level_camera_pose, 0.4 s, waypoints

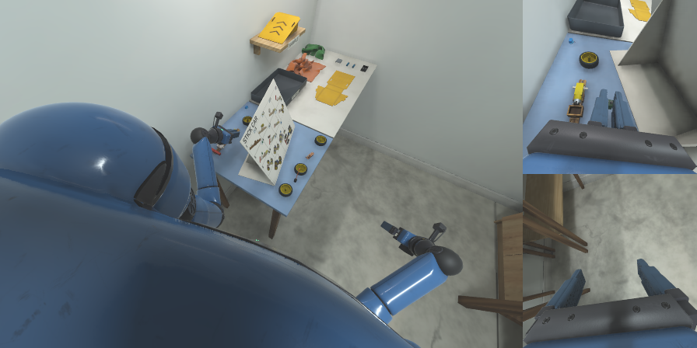R 557 740 158, 17 83 53, 86 14 -49, 94. L -132 659 628, 52 57 63, 77 0 -63, 13. Base. Camera 1556, 0 86 51, 100 0 0
R639685290517583553586514451094 L467665407552557563577500437013 B500500500

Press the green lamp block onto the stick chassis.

L467665407552557563577500437000 B513440552
